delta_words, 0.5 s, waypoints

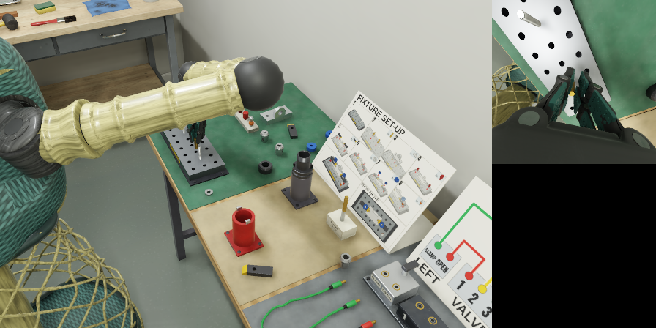R -167 950 1239, -1 100 -1, 95 0 -32, 11. Camera 1894, 0 66 75, 100 0 0

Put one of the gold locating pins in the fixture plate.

R left 2 down 10 tipaway 0 close 10
